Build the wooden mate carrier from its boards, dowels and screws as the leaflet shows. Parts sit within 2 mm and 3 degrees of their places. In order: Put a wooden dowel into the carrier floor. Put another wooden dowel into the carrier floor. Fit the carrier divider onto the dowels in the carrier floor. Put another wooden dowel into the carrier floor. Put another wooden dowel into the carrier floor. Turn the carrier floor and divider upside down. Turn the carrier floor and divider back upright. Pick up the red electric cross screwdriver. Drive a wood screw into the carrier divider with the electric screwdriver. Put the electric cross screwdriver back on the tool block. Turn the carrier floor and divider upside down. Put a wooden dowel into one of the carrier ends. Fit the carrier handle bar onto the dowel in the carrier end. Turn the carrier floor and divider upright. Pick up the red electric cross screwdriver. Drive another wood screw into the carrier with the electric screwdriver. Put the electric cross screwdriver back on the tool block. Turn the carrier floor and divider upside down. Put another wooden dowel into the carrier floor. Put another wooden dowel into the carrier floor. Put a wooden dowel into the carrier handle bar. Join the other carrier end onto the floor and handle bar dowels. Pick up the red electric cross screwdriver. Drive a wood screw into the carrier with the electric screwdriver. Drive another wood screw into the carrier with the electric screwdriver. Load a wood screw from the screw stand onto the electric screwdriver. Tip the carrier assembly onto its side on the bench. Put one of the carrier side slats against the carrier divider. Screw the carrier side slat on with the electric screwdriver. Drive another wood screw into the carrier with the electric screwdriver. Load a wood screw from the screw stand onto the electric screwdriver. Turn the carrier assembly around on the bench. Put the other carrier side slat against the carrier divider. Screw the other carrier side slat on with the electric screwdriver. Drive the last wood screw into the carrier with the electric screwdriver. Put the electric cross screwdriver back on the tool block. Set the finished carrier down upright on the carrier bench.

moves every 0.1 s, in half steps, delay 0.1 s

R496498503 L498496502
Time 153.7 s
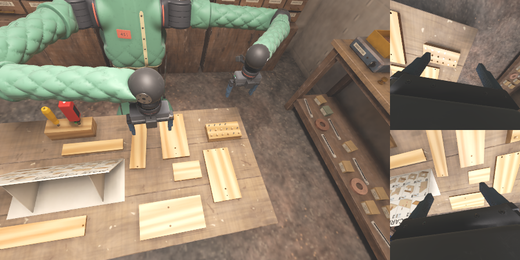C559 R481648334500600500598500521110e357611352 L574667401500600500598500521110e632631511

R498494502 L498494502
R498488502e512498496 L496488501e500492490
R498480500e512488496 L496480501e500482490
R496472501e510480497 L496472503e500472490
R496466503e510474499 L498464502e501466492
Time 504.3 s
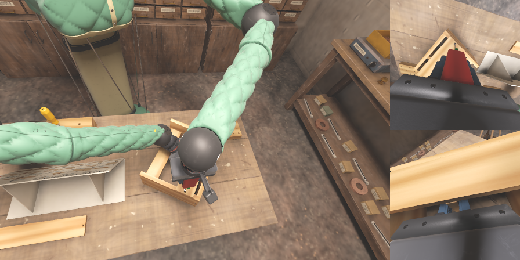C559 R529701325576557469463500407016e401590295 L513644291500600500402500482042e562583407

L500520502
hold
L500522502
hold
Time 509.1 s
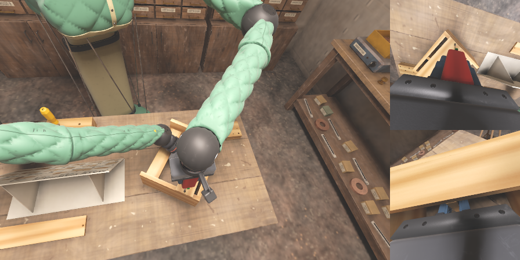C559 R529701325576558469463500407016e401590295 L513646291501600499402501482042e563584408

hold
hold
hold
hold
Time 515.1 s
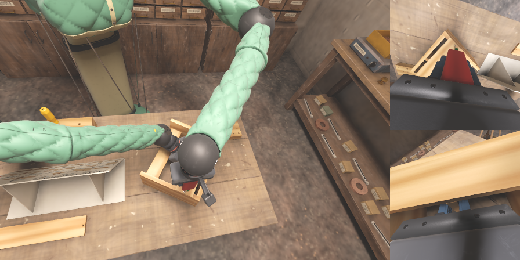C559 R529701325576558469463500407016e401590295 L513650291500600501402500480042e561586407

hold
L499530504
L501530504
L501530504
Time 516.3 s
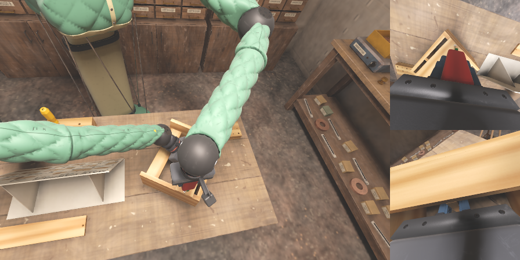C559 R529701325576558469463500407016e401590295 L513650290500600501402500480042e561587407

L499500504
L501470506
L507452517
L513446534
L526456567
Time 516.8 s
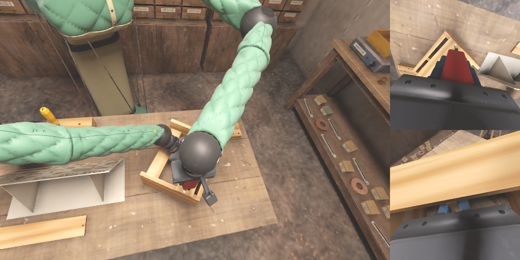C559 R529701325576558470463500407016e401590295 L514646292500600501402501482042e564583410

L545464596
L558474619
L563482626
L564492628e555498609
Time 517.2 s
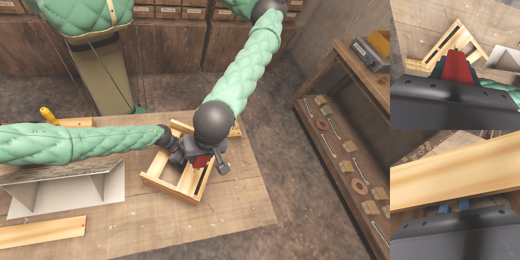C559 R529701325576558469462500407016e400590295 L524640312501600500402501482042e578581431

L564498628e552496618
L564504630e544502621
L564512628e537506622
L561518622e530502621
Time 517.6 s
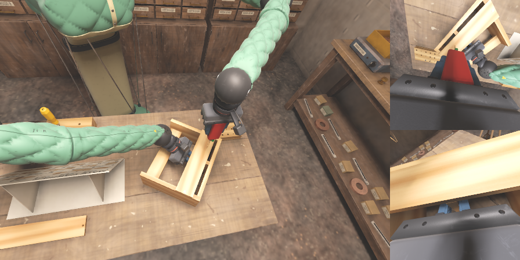C559 R529701325576558469462500407016e400590295 L537640338500600500402500482042e588580458

L563526624
L559532621
L558540619
L555548611
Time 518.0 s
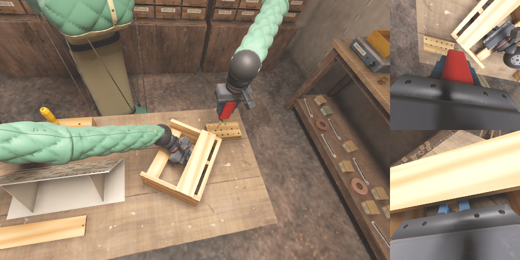C559 R529701325576558469462500407016e400590295 L550647363500600500402500482042e592580486

R496494503 L547554598
R496482501 L536554576e496508567
R496464501 L524550553e496508539
R494436501500504502500 L508538525e498512510
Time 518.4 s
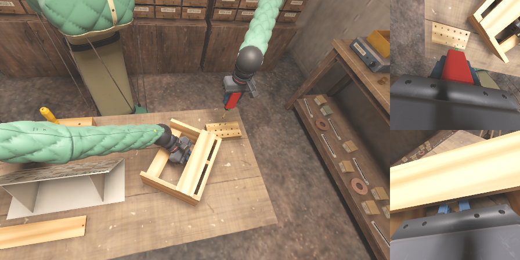C559 R529700325576557469462500407016e400588295 L560659382500600500402500482042e591581503

R485414508503510508500 L500532510e499514494
R476412516509524517500 L496514501
R466426527514538526500
R461454536519544535500 L498494502
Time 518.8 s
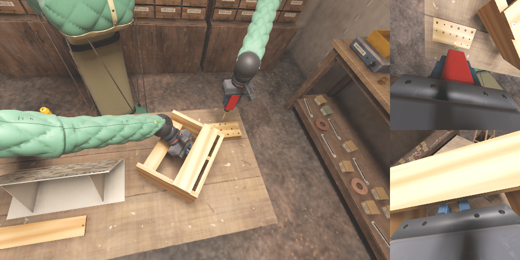C559 R525686327566565463451501413016e404572293 L561665384500600501402501482042e591582504

R457470539526544541500
R454480541533542546500
R452488542537538545500
R452494546541532544500
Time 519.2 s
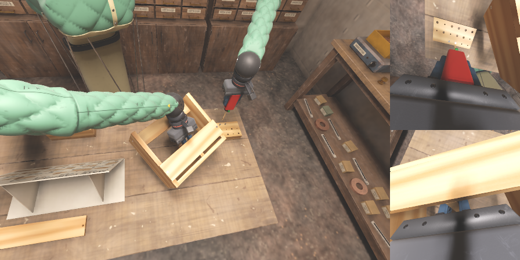C559 R517682335531588463426498433016e413562296 L561665384500600500402500482042e591582504

R454498543543526544500
R457500549549522541500
R459504551552520539500
R461510548556516534500
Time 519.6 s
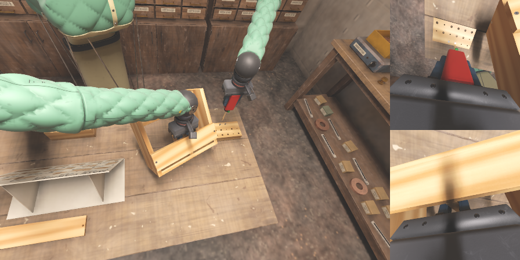C559 R508683344497600492416493446016e412566296 L561665384500600500402500482042e591582504

R463516548561514531500
R464528546563510527500
R468538543558508522500
R475554534545506514500e493604519
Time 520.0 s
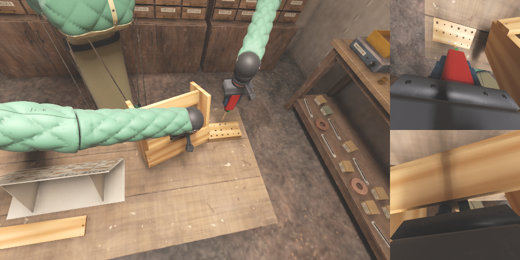C559 R501689354476591535413496450016e405586296 L561665384500600500402500482042e591582504

R483562523527506508500e506586523
R489556510513502504500e513560522
R494542503e519542519
R498524500e518528515
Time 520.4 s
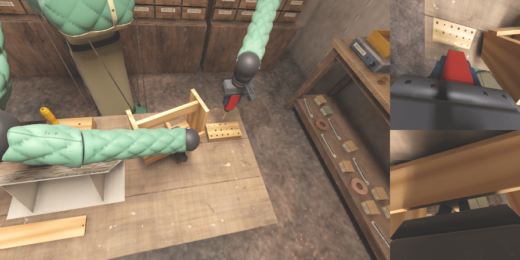C559 R498702358473582551412501452015e405598299 L561665384500600500402500482042e591582504

R498514500e520520513
R498504498
R496508501498502498525
hold
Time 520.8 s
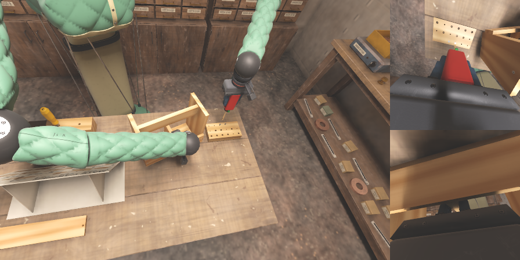C559 R498705358472581552412500452016e406600300 L561665384500600500402500482042e591582504

hold
hold
hold
hold
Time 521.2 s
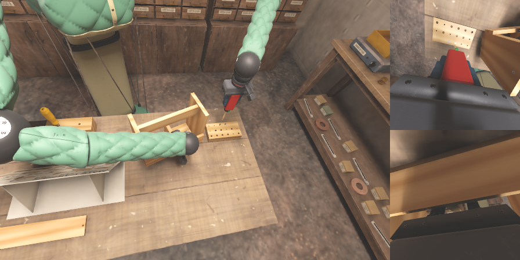C559 R498706358472581551412500453040e406600300 L561665384500600500402500482042e591582504

hold
hold
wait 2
L496494499
hold
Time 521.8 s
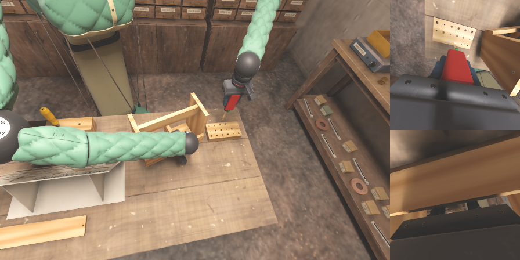C559 R498706358473582551412500453040e405600300 L561665384500600500402500482042e591582503

hold
hold
R501484494
R508466483
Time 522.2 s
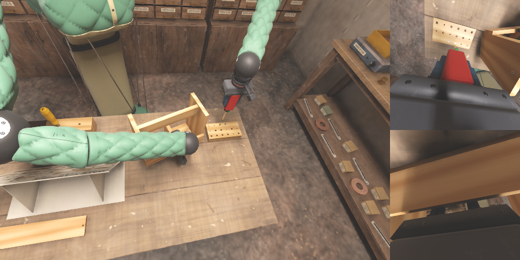C559 R498706357473582551412500453040e405600300 L560665384500600500402500482042e591582503

R517438465e512472496
R523416452e511458492
R530394441e517448491
R532388441498500500500e513444492
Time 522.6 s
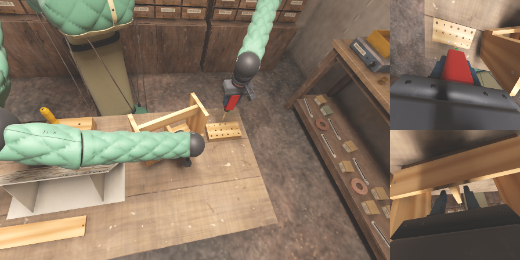C559 R503690348473582551412500453040e405590297 L560665384500600500402500482042e591582503

R532378445492508503500e513436492
R528378455487518506500e517428493
R518388475475532510500e511414492
R509404493465546511500e509408495
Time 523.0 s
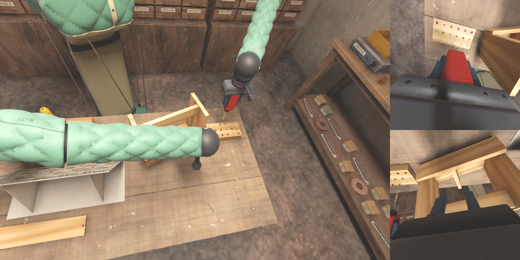C559 R509667339476586546407492464040e405573294 L561665384500600500402500482042e591582504

R501418508459558512500e508404497
R497436519457564509500
R490454528458570506500
R487460532460572504500e514416510
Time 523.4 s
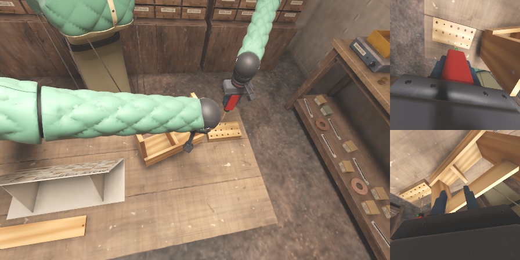C559 R510653342486595527402482512040e404552293 L560665384500600500402500482042e591583504

R481472537464570499500e520420515
R482478539465568495500e527426520
R480486539469568493500e530440522
R478488540472566490500e532444524
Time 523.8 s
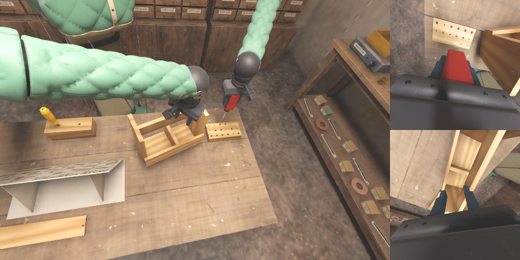C559 R506649350497600506421494560040e407534297 L560665384500600500402500482042e591582503

R478492540476564487500
R478494540475562483500
R478500540477560481500
R475502538481556481500
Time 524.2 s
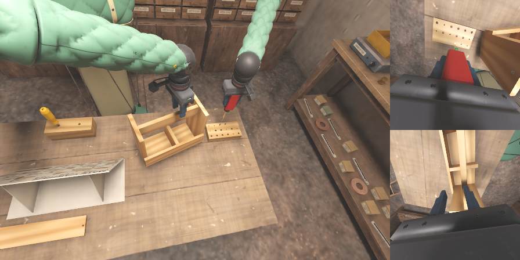C559 R502648358507599488455514588040e413524301 L560665384500600500402500482042e591582503

R475504538483554478500
R476506540484556476500e541512518
R476510540486554474500
R474512542485556470500
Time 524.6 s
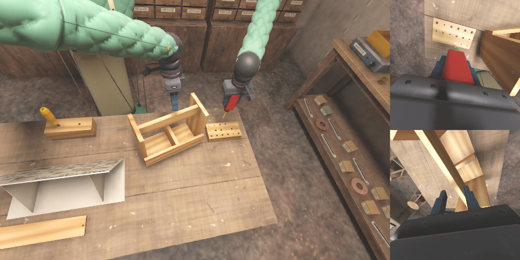C559 R498650365515595472494529596040e420525305 L560665384500600500402500482042e591583503

R470516545485558466500
R468520545486560462500
R468526545487558455500
R467534547489560451500e555604516
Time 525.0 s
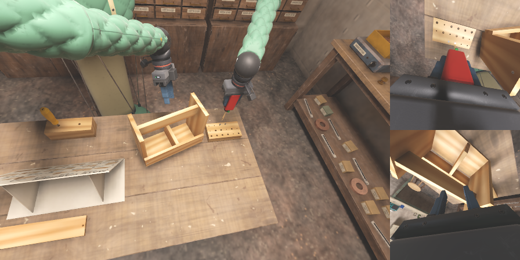C559 R492655375525586455541533585040e429539307 L560665384500600500402500482042e591582503

R468542545490558449500e554618520
R470550541492554447500e548628523
R471564533492548447500e534640521
R475578522495542450500e522642525
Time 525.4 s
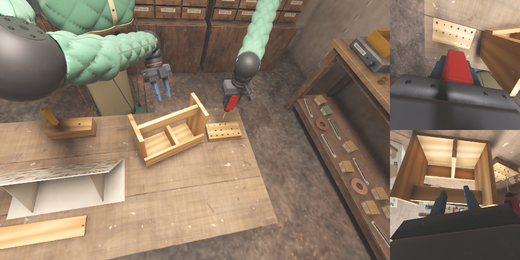C559 R487665383533572439579514560040e439565311 L561665384500600500402500482042e591583503

R487592496497530464500e504612516
R500600474499516478500e493578507
R512588458e483546496
R517568453e465542485
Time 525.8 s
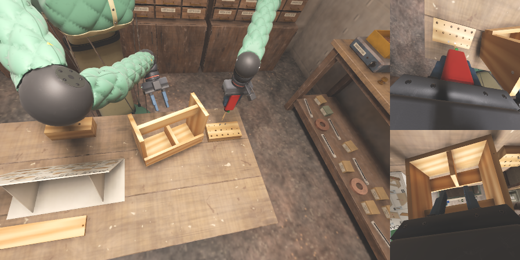C559 R487685379536564433588500547040e439583313 L560665384500600500402500482042e591582503

R518546461e454546479
R512526472500500500500e465534485
R504510487e485512492
Re495500497
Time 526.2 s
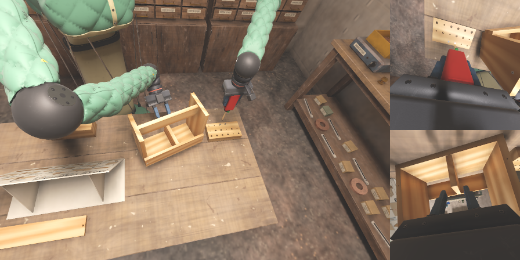C559 R490692372536564433588500547040e432590311 L560665384500600500402500482042e591582503

hold
hold
hold
hold
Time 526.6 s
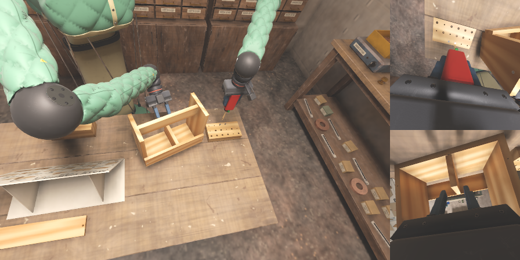C559 R490692373536564433588500547040e432590310 L561665384500600500402500482042e591583503

hold
hold
hold
R508512485e485512494
R515528467e459538486
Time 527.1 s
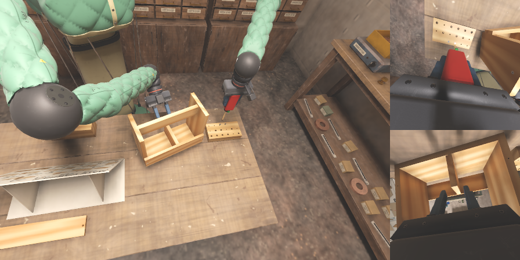C559 R490692372536564433588500547040e431591310 L560665384500600500402500482042e591582503

R520538457e457538484
R518538457500498500500e455542486
R522536458e456544490
R518534461
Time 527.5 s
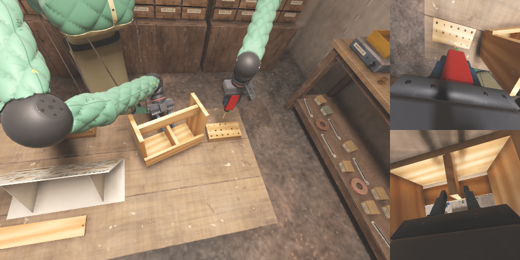C559 R495700364536565433588500548040e421600307 L560665384500600500402500482042e591582503

R511520478
R503504491
hold
hold
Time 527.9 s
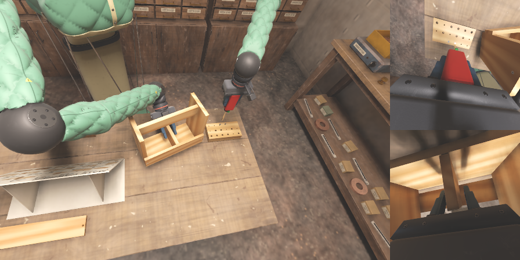C559 R497704359537564433588500548040e420601307 L561665384500600500402500482042e591582503

R496498501500500500460
hold
hold
hold
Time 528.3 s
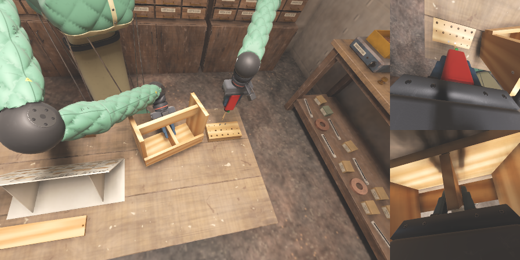C559 R497704360537565433588500548016e420601307 L560665384500600500402500482042e591582503

R498494500
R498482500
R498462500
R498426500502500498500e495456482
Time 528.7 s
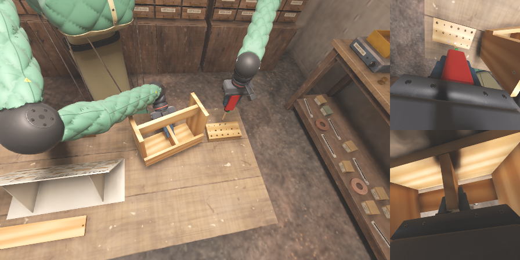C559 R497702359536565434588500548016e419600306 L561665384500600500402500482042e591582503

R498392500505500495500e488436475
R505378495517504489500e462432463
R514380486528506486500e437436457
R523394476542510482500e414450454
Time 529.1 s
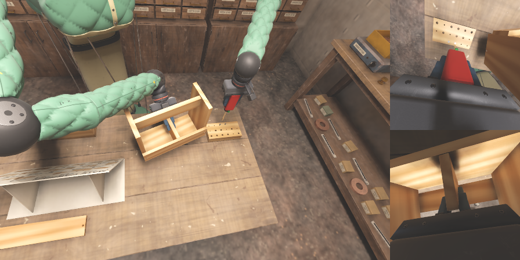C559 R499680358538572442589489545016e410587298 L560665384500600500402500482042e591582503

R526416472550514480500e405470460
R530442471556518481500e408492469
R536458472560518485500e418502478
R539476474563520489500e434520490
